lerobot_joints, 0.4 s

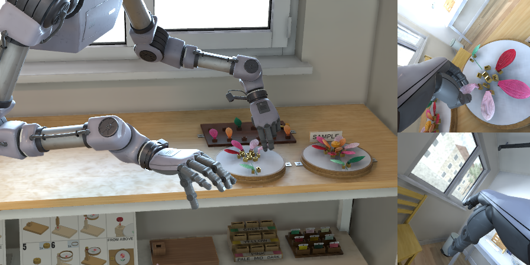R joints -32 2 134 137 29 -134, 406 -236 252, 67 -20 -71, 67 -25 70, 96, tips 15 -12 123, 26 105 124, 5 106 125, -16 106 122, -40 102 103. L joints -2 37 82 74 -61 -89, 427 436 65, 24 8 -97, -38 92 -2, 22, tips 15 -28 124, 22 -64 125, 5 -65 125, -12 -43 56, -28 -39 51. Torso joints 652. Base. Camera 668 -1424 930, -22 89 -41, 97 25 2
{"right_j1.pos": -31.9, "right_j2.pos": 2.4, "right_j3.pos": 133.9, "right_j4.pos": 137.2, "right_j5.pos": 28.5, "right_j6.pos": -134.0, "right_grip.pos": 100, "right_thumb_x.pos": 15.0, "right_thumb_y.pos": -12.0, "right_thumb_z.pos": 123.1, "right_index_x.pos": 25.9, "right_index_y.pos": 105.4, "right_index_z.pos": 124.4, "right_middle_x.pos": 5.0, "right_middle_y.pos": 106.3, "right_middle_z.pos": 125.3, "right_ring_x.pos": -16.1, "right_ring_y.pos": 106.2, "right_ring_z.pos": 121.7, "right_little_x.pos": -39.7, "right_little_y.pos": 102.0, "right_little_z.pos": 103.2, "left_j1.pos": -1.6, "left_j2.pos": 37.0, "left_j3.pos": 82.3, "left_j4.pos": 73.9, "left_j5.pos": -61.2, "left_j6.pos": -89.1, "left_grip.pos": 22, "left_thumb_x.pos": 14.7, "left_thumb_y.pos": -27.9, "left_thumb_z.pos": 124.3, "left_index_x.pos": 22.0, "left_index_y.pos": -63.9, "left_index_z.pos": 125.0, "left_middle_x.pos": 5.0, "left_middle_y.pos": -64.9, "left_middle_z.pos": 125.3, "left_ring_x.pos": -11.8, "left_ring_y.pos": -42.7, "left_ring_z.pos": 56.0, "left_little_x.pos": -27.5, "left_little_y.pos": -39.2, "left_little_z.pos": 51.1, "t1.pos": 651.9, "forward.pos": 0.0, "left.pos": 0.0, "turn_left.pos": 0.0}

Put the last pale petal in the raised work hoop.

{"right_j1.pos": -31.9, "right_j2.pos": 2.4, "right_j3.pos": 133.9, "right_j4.pos": 137.2, "right_j5.pos": 28.5, "right_j6.pos": -134.0, "right_grip.pos": 100, "right_thumb_x.pos": 15.0, "right_thumb_y.pos": -12.0, "right_thumb_z.pos": 123.1, "right_index_x.pos": 25.9, "right_index_y.pos": 105.4, "right_index_z.pos": 124.4, "right_middle_x.pos": 5.0, "right_middle_y.pos": 106.3, "right_middle_z.pos": 125.3, "right_ring_x.pos": -16.1, "right_ring_y.pos": 106.2, "right_ring_z.pos": 121.8, "right_little_x.pos": -39.7, "right_little_y.pos": 102.0, "right_little_z.pos": 103.2, "left_j1.pos": -3.5, "left_j2.pos": 37.1, "left_j3.pos": 83.4, "left_j4.pos": 74.4, "left_j5.pos": -57.6, "left_j6.pos": -91.0, "left_grip.pos": 7, "left_thumb_x.pos": 17.0, "left_thumb_y.pos": -50.3, "left_thumb_z.pos": 117.2, "left_index_x.pos": 21.0, "left_index_y.pos": -53.3, "left_index_z.pos": 121.8, "left_middle_x.pos": 5.0, "left_middle_y.pos": -53.1, "left_middle_z.pos": 120.4, "left_ring_x.pos": -11.6, "left_ring_y.pos": -42.8, "left_ring_z.pos": 55.9, "left_little_x.pos": -27.3, "left_little_y.pos": -39.3, "left_little_z.pos": 51.0, "t1.pos": 651.8, "forward.pos": 0.0, "left.pos": 0.0, "turn_left.pos": 0.0}
